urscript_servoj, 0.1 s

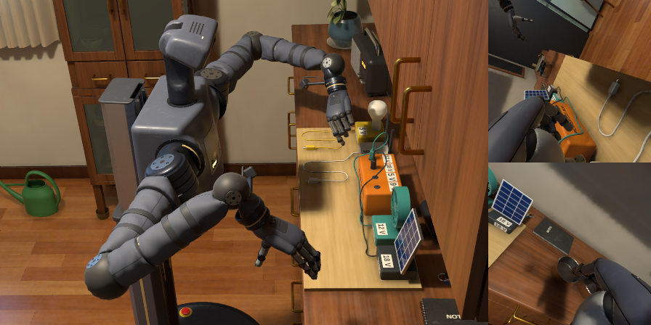R joints 110 102 -75 124 -88 87 -158, 369 -440 1129, 0 0 -100, 100 0 0, 96, tips 15 -12 123, 21 106 124, 4 106 125, -13 107 122, -28 104 102. L joints 82 80 -80 114 124 -58 -81, 460 260 1011, 38 -15 -91, 15 98 -10, 23, tips 15 -20 124, 15 -73 126, 7 -43 74, -10 -40 66, -22 -39 59. Torso joints 673. Base. Camera 501 -1517 2130, -16 81 -56, 99 16 -4
servoj([1.9219, 1.7880, -1.3102, 2.1609, -1.5338, 1.5132, -2.7610]) # right
rq_move(0) # right
set_thumb([0.015, -0.012, 0.123]) # right
set_index([0.021, 0.106, 0.124]) # right
set_middle([0.004, 0.106, 0.125]) # right
set_ring([-0.013, 0.107, 0.122]) # right
set_little([-0.028, 0.104, 0.102]) # right
servoj([1.4372, 1.3941, -1.3883, 1.9872, 2.1608, -1.0044, -1.4136]) # left
rq_move(195) # left
set_thumb([0.015, -0.020, 0.124]) # left
set_index([0.015, -0.073, 0.126]) # left
set_middle([0.007, -0.043, 0.074]) # left
set_ring([-0.010, -0.040, 0.066]) # left
set_little([-0.022, -0.039, 0.059]) # left
set_torso([0.673])
set_base([0.000, 0.000, 0.0000])

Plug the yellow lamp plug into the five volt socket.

servoj([1.9222, 1.7883, -1.3098, 2.1617, -1.5336, 1.5136, -2.7606]) # right
servoj([1.4419, 1.3893, -1.3912, 1.9307, 2.1942, -1.1336, -1.3283]) # left
set_index([0.015, -0.072, 0.126]) # left
set_little([-0.021, -0.039, 0.060]) # left
set_base([0.000, 0.000, -0.0003])
